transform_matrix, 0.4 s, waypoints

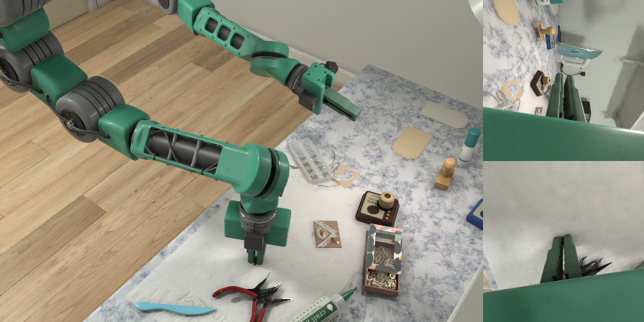R 513 -187 -5, 0 0 -100, 89 45 0, 6. L 517 163 127, 98 1 -17, 17 -29 94, 5. Base. Camera 880 -706 876, -44 57 -70, 78 62 1
right matrix: -0.454 0.891 0.000 0.513 0.891 0.454 0.000 -0.187 0.000 0.000 -1.000 -0.005; gripper: 0.006
left matrix: 0.045 0.169 0.985 0.517 0.956 -0.293 0.006 0.163 0.289 0.941 -0.175 0.127; gripper: 0.005
base: 0.000 0.000 0.000

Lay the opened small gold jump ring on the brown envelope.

right matrix: -0.339 0.940 -0.028 0.512 0.941 0.339 0.013 -0.187 0.021 -0.022 -1.000 0.020; gripper: 0.000
left matrix: 0.045 0.169 0.985 0.516 0.956 -0.293 0.006 0.163 0.290 0.941 -0.175 0.127; gripper: 0.008
